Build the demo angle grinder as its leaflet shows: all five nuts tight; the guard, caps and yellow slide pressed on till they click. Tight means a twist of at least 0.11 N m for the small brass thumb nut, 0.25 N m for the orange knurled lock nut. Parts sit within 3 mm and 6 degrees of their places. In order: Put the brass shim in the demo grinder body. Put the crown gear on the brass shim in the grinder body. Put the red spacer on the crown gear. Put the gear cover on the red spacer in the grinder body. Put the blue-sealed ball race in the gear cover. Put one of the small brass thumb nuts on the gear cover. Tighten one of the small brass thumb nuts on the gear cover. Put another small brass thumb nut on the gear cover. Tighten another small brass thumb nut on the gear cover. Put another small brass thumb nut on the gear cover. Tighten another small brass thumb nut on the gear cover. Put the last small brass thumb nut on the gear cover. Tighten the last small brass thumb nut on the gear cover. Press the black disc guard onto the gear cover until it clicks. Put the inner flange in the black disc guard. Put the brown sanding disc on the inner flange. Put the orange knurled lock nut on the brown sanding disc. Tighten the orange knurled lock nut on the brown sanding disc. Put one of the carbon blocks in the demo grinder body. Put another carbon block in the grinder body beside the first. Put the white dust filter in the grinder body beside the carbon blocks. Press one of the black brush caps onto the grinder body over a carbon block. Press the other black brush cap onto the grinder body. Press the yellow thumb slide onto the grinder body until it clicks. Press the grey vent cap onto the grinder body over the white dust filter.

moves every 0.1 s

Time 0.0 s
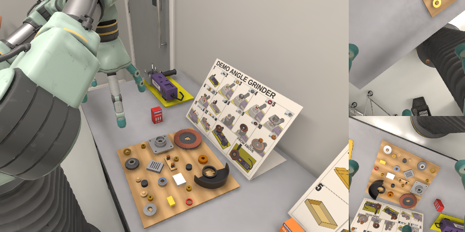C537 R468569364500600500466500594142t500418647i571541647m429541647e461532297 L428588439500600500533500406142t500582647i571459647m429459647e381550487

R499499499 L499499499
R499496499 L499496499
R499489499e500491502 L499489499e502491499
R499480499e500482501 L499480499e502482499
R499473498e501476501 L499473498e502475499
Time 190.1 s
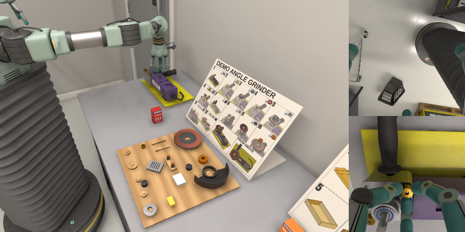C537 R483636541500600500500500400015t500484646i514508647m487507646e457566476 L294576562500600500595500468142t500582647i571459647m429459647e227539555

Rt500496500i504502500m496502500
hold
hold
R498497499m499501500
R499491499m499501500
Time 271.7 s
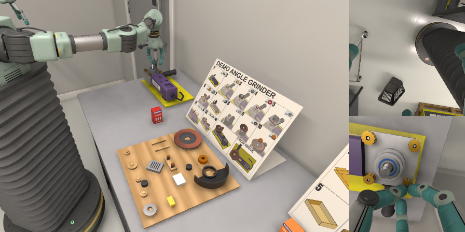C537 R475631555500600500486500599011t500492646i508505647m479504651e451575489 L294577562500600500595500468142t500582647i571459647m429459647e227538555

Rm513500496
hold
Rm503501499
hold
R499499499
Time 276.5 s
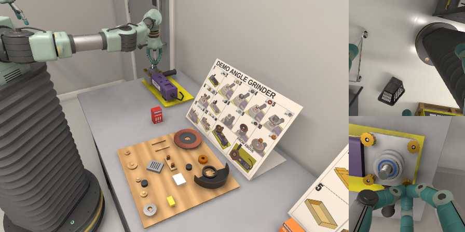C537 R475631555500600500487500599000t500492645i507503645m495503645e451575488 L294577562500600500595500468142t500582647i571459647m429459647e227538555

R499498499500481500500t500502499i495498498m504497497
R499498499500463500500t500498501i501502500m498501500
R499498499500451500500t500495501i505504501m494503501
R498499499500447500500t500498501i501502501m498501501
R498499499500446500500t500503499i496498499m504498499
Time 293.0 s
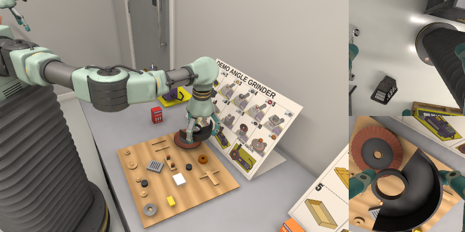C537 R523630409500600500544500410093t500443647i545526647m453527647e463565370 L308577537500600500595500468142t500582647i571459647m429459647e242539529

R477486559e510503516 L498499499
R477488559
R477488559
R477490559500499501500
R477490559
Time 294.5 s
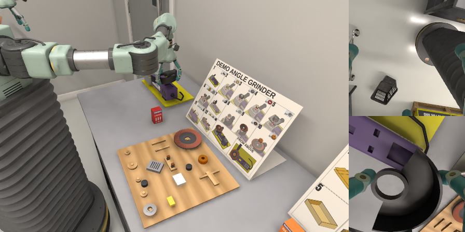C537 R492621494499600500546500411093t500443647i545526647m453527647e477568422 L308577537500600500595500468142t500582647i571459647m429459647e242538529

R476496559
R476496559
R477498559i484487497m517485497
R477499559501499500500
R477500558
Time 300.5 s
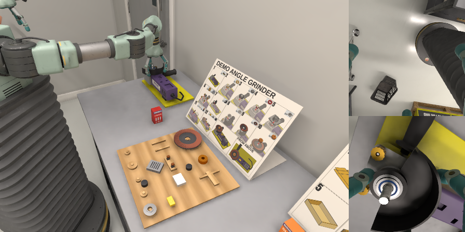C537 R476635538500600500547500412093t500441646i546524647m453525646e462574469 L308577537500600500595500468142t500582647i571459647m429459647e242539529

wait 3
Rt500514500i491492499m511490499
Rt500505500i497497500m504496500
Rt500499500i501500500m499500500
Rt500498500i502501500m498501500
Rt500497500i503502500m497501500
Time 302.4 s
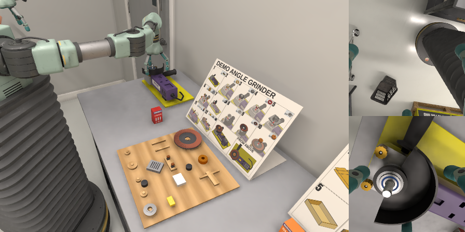C537 R476631538500600500547500412116t500434647i557533647m443533647e462572469 L308577537500600500595500468142t500582647i571459647m429459647e241539529

R499473498
R499475498
R499481499
R499489499
hold
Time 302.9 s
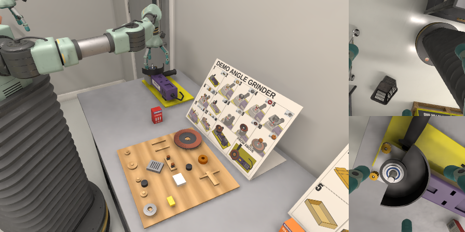C537 R476622538500600500547500412116t500434647i557533647m443533647e462567468 L308577537500600500595500468142t500582647i571459647m429459647e241539529

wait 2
Rt500499500i501501500m499501500
Rt500495501i504503500m496503500
Rt500491501i509505500m491505500
Rt500487500i511507500m488507500
Rt500492500i509505500m490506500
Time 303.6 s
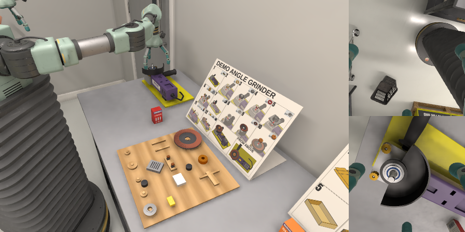C537 R476622538500600500547500412136t500424647i566538647m434538647e462567469 L308577537500600500595500468142t500582647i571459647m429459647e241539529

Rt500494499
Ri502501500
hold
hold
R499496485t500511500i493496500m508495500
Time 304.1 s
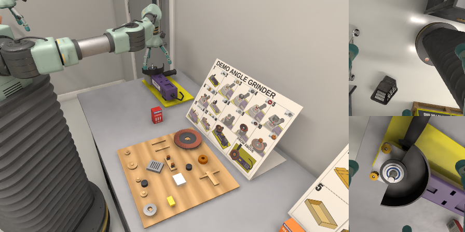C537 R476622538500600500547500412142t500418646i571541647m429541647e462567469 L308577537500600500595500468142t500582647i571459647m429459647e241539529

R500493471500499500500t500513501i489494500m511494500
R501493453500498500500t500512500
R502495443500497500500t500507500i492495499m508495499e525505447
R502498437t500505499i491495499m508495499
R502501435500497501500t500504500i491494500m509495500
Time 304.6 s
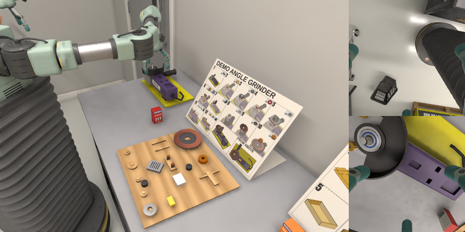C537 R477621518501600500550500413114t500434647i556533647m444533647e473568447 L308577537500600500595500468142t500582647i571459647m429459647e241539529

R501501436t500505500i490494500m510494500
R501502436499497501500t500507500i489494500m510494500
R501502436499497500500t500508500i490494500m510494500
R501503436499497500500t500508500i490494499m510494499
R501503436500497501500t500508500i490494494m510494495
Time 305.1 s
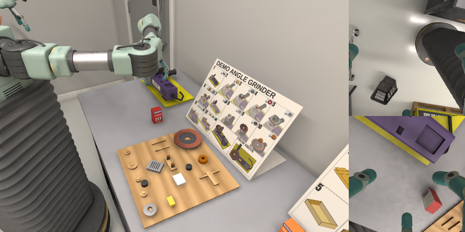C537 R478622488501600500554500416085t500445647i541524646m458524647e477568417 L308577537500600500595500468142t500582647i571459647m429459647e242539529

R501504436t500508500i490494491m510494491
R501504436500498501500t500508500i489494488m511493488
R501504436499497500500t500511494i496498494m504498494
R501504436499497500500t500512491i497498495m504498495
R501505437499497500500t500512488i498499497m502499497
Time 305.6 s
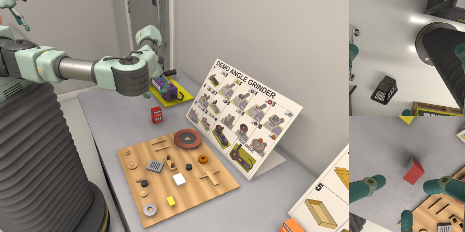C537 R479625458500600500557500418055t500460642i529516635m471517635e472566388 L308577537500600500595500468142t500582647i571459647m429459647e242539529

R501505437t500509495i497498498m503498498
R501506437500498500500t500505501i493496496m507496496
R501506437500497500500t500498502i500501500m500500499e468493449
R501506436500497500500t500500496i502501501m499501500e465495452
R501506437500497500500t500501497i499499500m501499500e463496455
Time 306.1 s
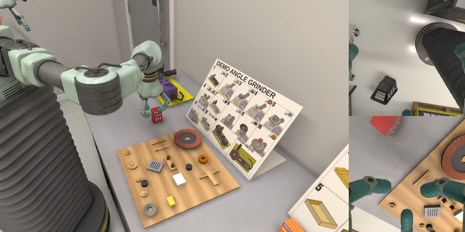C537 R480628428500600500561500421045t500467637i525515632m475515632e457563362 L308577537500600500595500468142t500582647i571459647m429459647e242539529

R501507437t500499499i501501501m498501501e463495461
R501508437500497500500t500501498e461494463
R501508437e461494467
R501509437499497500500e463494472
R501510437499497500500i501500500e465497476
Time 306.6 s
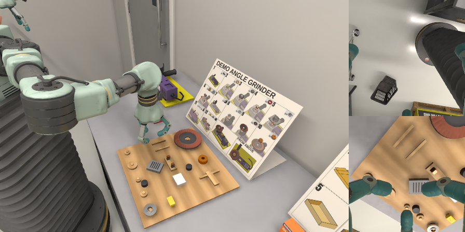C537 R481633399500600500564500423045t500469633i526516633m473515632e439560344 L308577537500600500595500468142t500582647i571459647m429459647e242539529

R502510437e465498478
R502510437500498500500e469499482
R501513438500497500500e472500485
R501514438e476502488
R501516440500497499500e479505490
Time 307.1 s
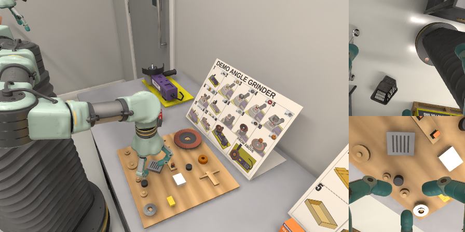C537 R483639370500600500567501426046t500469632i527516633m473515633e424560336 L308577537500600500595500468142t500582647i571459647m429459647e242539529

R501517442e483509492
R501519449499498500500e489509495
R500520458499498500500e494511497
R500519472e499511499
R500516484e498511499
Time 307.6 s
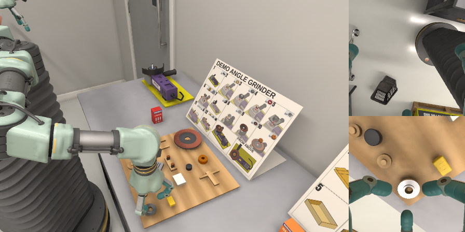C537 R484648348500600500570500428046t500469632i527516633m473515633e419565333 L308577537500600500595500468142t500582647i571459647m429459647e242539529

R500509493
R499503497
R499499499
R498499499500499500500
hold
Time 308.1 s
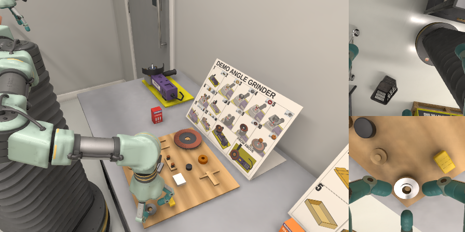C537 R484651346500600500570500429046t500469632i527516633m473515633e419567333 L308577537500600500595500468142t500582647i571459647m429459647e242539529

hold
R499503500
R499507500e503502501
R499510500e503499502
R499509500e505499502
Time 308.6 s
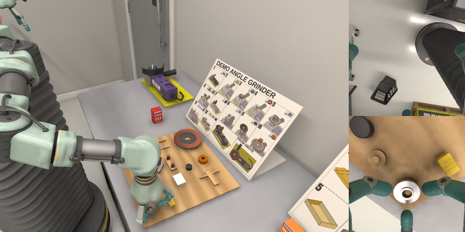C537 R484654346500600500571500429046t500469632i527516633m473515633e420567333 L308577537500600500595500468142t500582647i571459647m429459647e242539529

R499507499e503500501
R499504499
R499502499
hold
hold
Rt500502500i496498500m504498500
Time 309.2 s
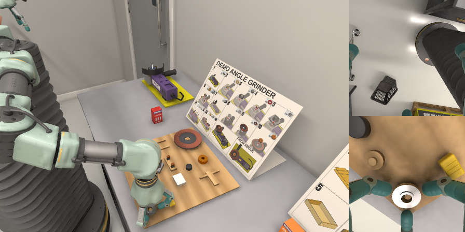C537 R484656346500600500570500429046t500469632i527516633m473515633e421568334 L308577537500600500595500468142t500582647i571459647m429459647e242539529

Rt500503500i495497500
Rm504498500
Rt500506500i495497500m504498500
Ri495497500m504498500
Rt500504500i495497500m504497500
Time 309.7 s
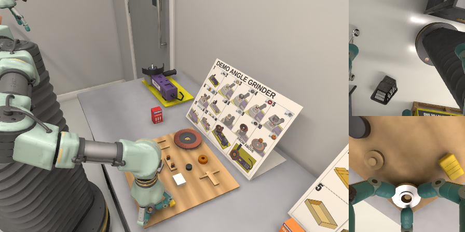C537 R484656346500600500571500429034t500475633i521512633m478513633e421568334 L308577537500600500595500468142t500582647i571459647m429459647e242539529

Rt500499500i498499499m502499499
Rt500501498i496497496m504498497
R499499500t500502498i495497496m505498497
R499497500
R499493500m504498498
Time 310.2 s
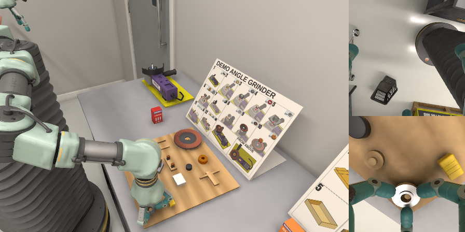C537 R484656346500600500570500429033t500475632i521511633m479512632e421567334 L308577537500600500595500468142t500582647i571459647m429459647e242539529

R499489499
R498486499
R498484499i495498498
R499484500
R499488500
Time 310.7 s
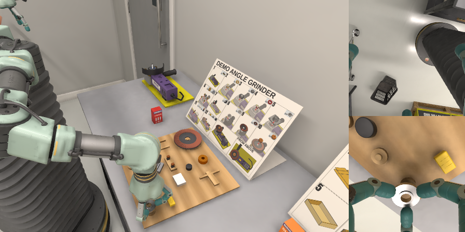C537 R484650346500600500571500429033t500475632i521511633m479512632e420563334 L308577537500600500595500468142t500582647i571459647m429459647e242539529

hold
R499498499
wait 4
R499499500
hold
hold
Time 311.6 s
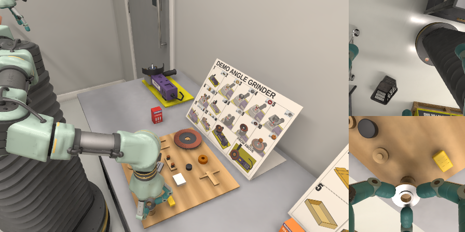C537 R484649346500600500570500429033t500475632i521511633m479512632e420562334 L308577537500600500595500468142t500582647i571459647m429459647e242539529

R498490509
R498481520
R497476535e502487502
R496477547e507490504
R496480555
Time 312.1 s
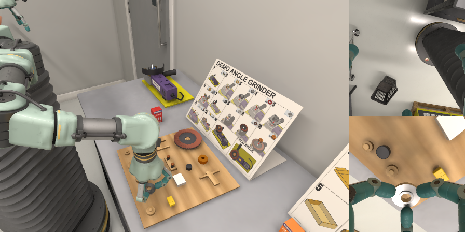C537 R483642358500600500571500429033t500475632i521511633m479512632e422558335 L308577537500600500595500468142t500582647i571459647m429459647e242539529

R496482558
R496485559e523495512
R495487559e525500513
R495488560e528501516
R496489560e532503519
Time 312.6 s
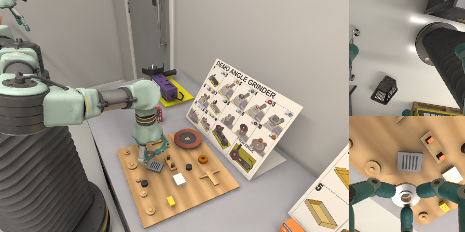C537 R481636386500600500570500429033t500475632i521511633m479512632e432556340 L308577537500600500595500468142t500582647i571459647m429459647e242539529

R495490560
R496489560
R495490560e537505529
R496491560e538507533
R496491561e539509538
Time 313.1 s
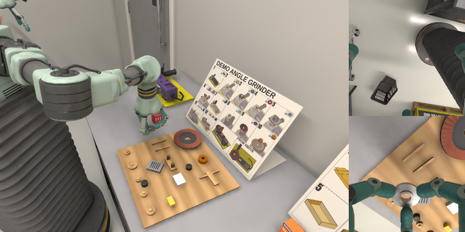C537 R480632414500600500570500429033t500475632i521511633m479512632e449558353 L308577537500600500595500468142t500582647i571459647m429459647e242539529

R495492561e539510543
R495492561e537511545
R496492560e535512549
R496492560e532512551
R495493560
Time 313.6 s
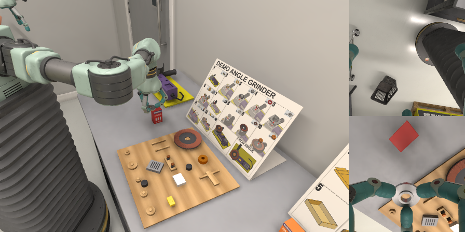C537 R478629440500600500570500429033t500475632i521511633m479512632e466562374 L308577537500600500595500468142t500582647i571459647m429459647e242539529

R495493560
R495493561501500499500
R495494561
R495494560
R496494560
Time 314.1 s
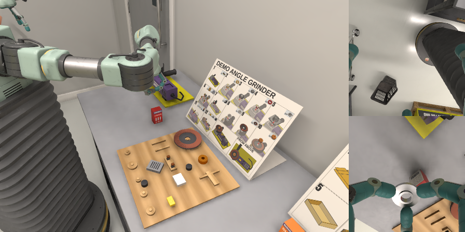C537 R476626472500600500570500429033t500475632i521511633m478512632e476569402 L308577537500600500595500468142t500582647i571459647m429459647e242539529

R496494560e507506564
R495495560e502505566
R495494561e498504565
R495495560e494504565
R495496560e490502565
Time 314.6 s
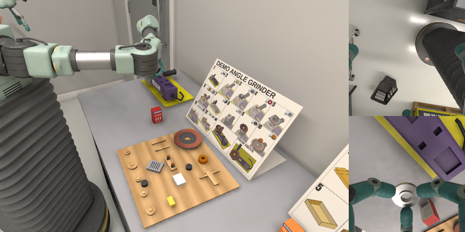C537 R475625501500600500570500429033t500475632i521511633m478512632e476571431 L308577537500600500595500468142t500582647i571459647m429459647e242538529

R496496560e486500564
R495497560e482497564
R496497559e477498564
R496498557e473497562
R496499551
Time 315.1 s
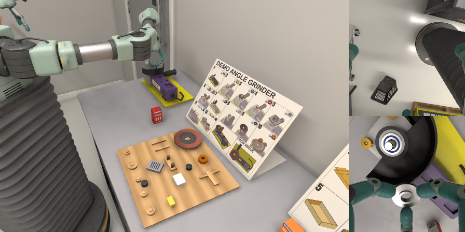C537 R473624530500600500570500429033t500475632i521511633m478512632e467570459 L308576537500600500595500468142t500582647i571459647m429459647e242538529

R496501543
R497502531
R498503521
R499502510
hold
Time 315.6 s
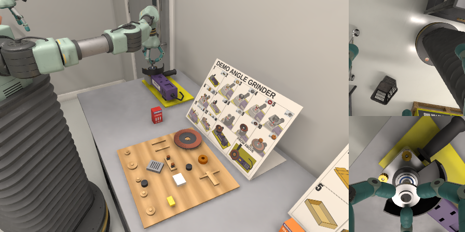C537 R472626545500600500570500429033t500475632i521511633m478512632e458570475 L308577537500600500595500468142t500582647i571459647m429459647e241539529

hold
hold
hold
R499501498
R500503498
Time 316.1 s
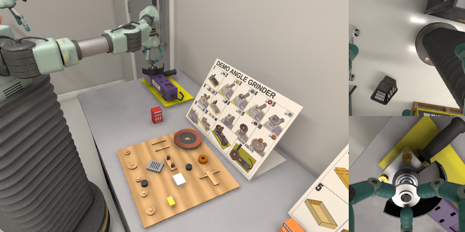C537 R472626545500600500570500429033t500475632i521511633m478512632e458570475 L308577537500600500595500468142t500582647i571459647m429459647e241539529

R500506497
R500507498
R499509498
R499510498
R498510498
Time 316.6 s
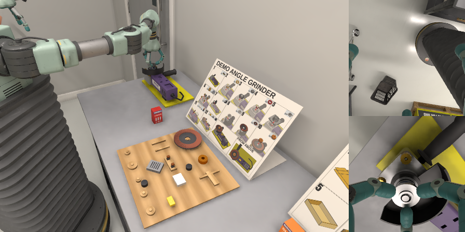C537 R472630544500600500570500429033t500475632i521511633m478512632e458572474 L308577537500600500595500468142t500582647i571459647m429459647e241539529

R499508499
R499506499
R499503498t500502499i496499498m503499499
R499501498t500501500i499499500m501499500
Rt500499500i501500500m499500500
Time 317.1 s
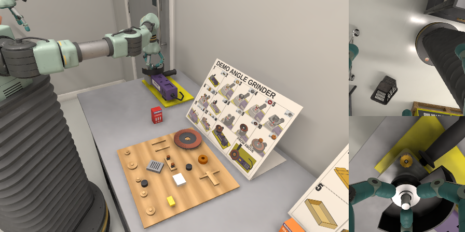C537 R472634544500600500570500429033t500475632i520512633m478512632e458574474 L308577537500600500595500468142t500582647i571459647m429459647e241539529

Rt500497500i502501500m498501500
Rt500496500i504502500m497502500
Rt500495500i506504500m495503500
hold
hold
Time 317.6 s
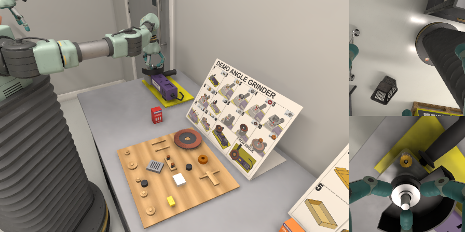C537 R472634544500600500570500429044t500469632i526514633m474514632e458574474 L308577537500600500595500468142t500582647i571459647m429459647e241539529

Rm499501500
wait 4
R499498498
Ri501501499
hold
hold
R499491498i500500501
R499483498i500500501
R499476498
